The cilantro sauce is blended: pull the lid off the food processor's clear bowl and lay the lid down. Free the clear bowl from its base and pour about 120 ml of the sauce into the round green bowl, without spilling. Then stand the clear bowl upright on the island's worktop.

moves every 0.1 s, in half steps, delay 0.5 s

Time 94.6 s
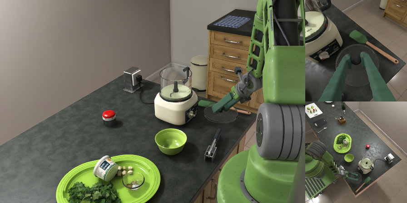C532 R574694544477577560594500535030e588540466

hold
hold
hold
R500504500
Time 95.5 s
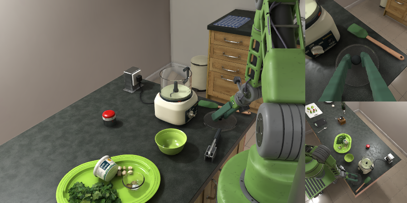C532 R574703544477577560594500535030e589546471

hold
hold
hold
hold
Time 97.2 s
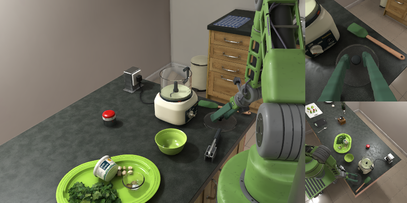C532 R574704544478577560594500535050e589547471

R502472498502498500500
R496454504506494504500
R491438516512490506497
R485426535516486509500
R482420547521480513490
R482420559525474517500
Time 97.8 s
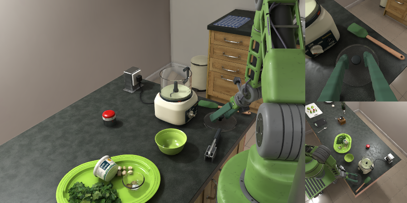C532 R574701544477576560594500535050e589544469

R482424565527470521482
R479432569527468523500
R471440571527468523489
R452448564525468521500
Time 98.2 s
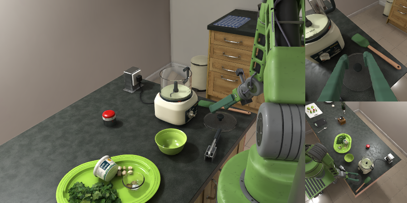C532 R571687549468569565590501543050e592539465

R438456556523472517500
R436466545519478513500
R439478532514484509500
R455490524508492506500
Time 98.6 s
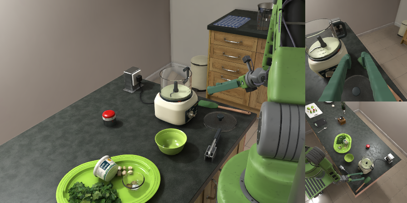C532 R567671564444549567578503563031e601546468

R471498517504496504500
hold
R498502502
hold
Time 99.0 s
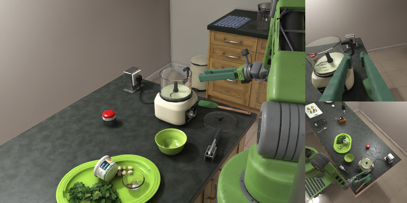C532 R552662576426532559562500578028e599556474

hold
R492502506
R484504513
R481506515
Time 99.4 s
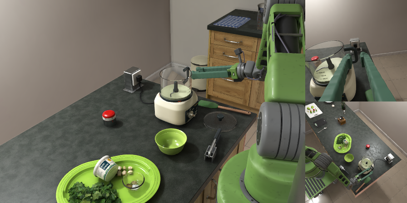C532 R548661578424530558560500580028e598558476

R478508513
R480508513
R484506513
R484506513
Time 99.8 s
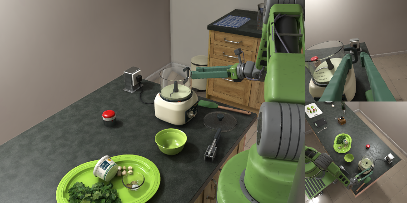C532 R547662579424529558561500580028e597559477

R484506513
R484506513
R486504511
hold
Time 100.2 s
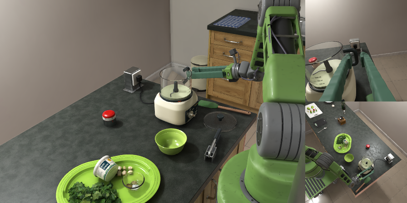C532 R543663582424530558560500580028e594562478

R498502500
R500500500500500500472
R500500500
hold
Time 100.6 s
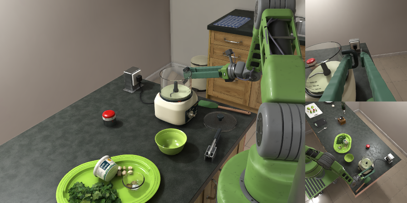C532 R539665585424530558560500580028e592564480

hold
hold
hold
hold
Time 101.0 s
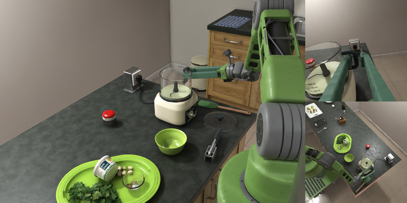C532 R539665585424530558560500580028e592564480

hold
hold
hold
R492500506500492500500
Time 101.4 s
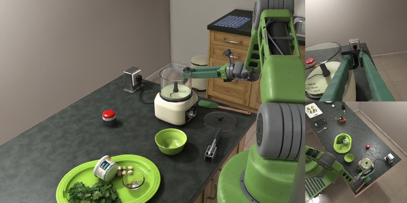C532 R539665585424530558560500580014e592564480

R482498513500484500500
R473498517502478502500
R467498517502474502500
R463498517502472500500
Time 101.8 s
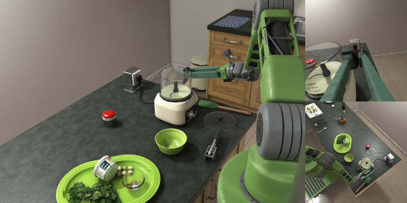C532 R539665585424530558560500580013e592564480

R461498516504474500500
R460496512504476502500
R462494509502476502500
R468490507502478502500
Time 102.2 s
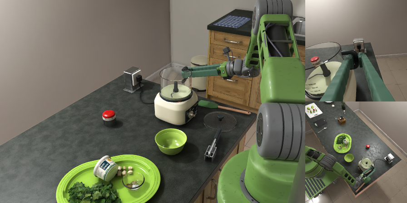C532 R535665587416530545548501588013e592574483

R476488503502484502500
R488490500
hold
hold
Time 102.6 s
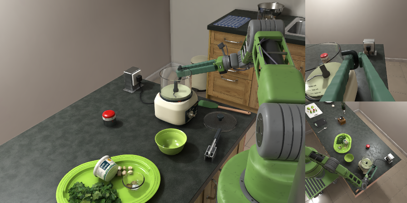C532 R527664590408530525526501596013e590593487

R500486502
R500472502502500502500
R496458494504498500500
R489452482504494500500
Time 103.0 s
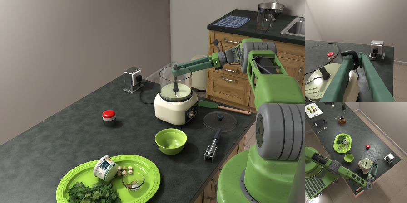C532 R523663590406530515516500599013e589603488

R479442465512490500500
R470438451520488499500
R464438441524486499500
R462444437524482501500
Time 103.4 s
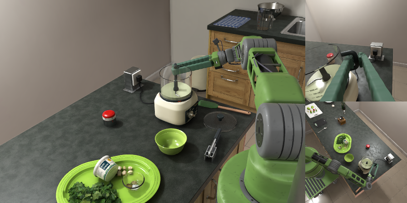C532 R523659590406529516516497599013e588597488

R463454435524480503500
R463462433526480503500
R465468431528482503500
R465474429526482505500
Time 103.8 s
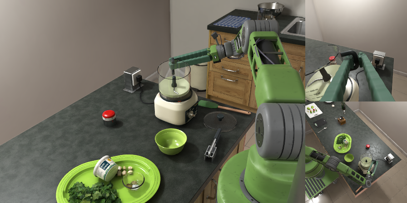C532 R517647582405527515510482598013e586576485

R467482429526482507500
R471488429526482507500
R475494427526484507500
R477500427526484507500
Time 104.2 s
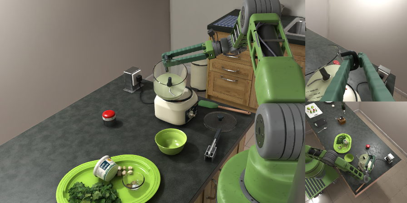C532 R508638568403523509499459591013e582563480

R479506429526484509500
R483512431528486509500
R489514434528488509500
R496510442526490509500
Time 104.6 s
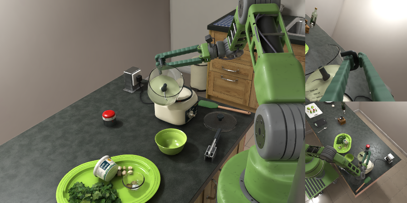C532 R501634552401517503492439578013e579556477

R502504458520492507500
R505500474514494505500
R504498488508496504500
hold
